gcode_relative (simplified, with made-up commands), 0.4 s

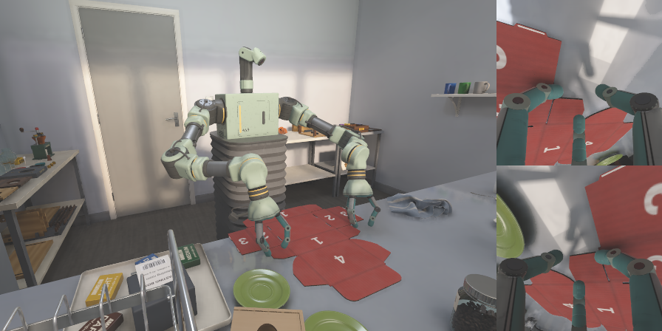R 619 -182 807, 32 12 -94, -62 78 -12, 49, tips 0 -33 146, 28 16 147, -29 16 147. L 620 163 805, 32 -12 -94, 63 76 12, 49, tips 0 33 147, 28 -17 146, -28 -16 147. Base. Camera 1175 -491 1238, -88 38 -27, 40 92 -2

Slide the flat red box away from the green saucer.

T1 G91 G1 X11.3 Y-8.9 Z6.2 A0.8 B-2.0 C0.2 S58.5
T1 M100 (index) 0.9 0.7 -0.4
T2 G91 G1 X7.6 Y-1.4 Z5.9 A-0.7 B-2.0 C0.0 S56.0
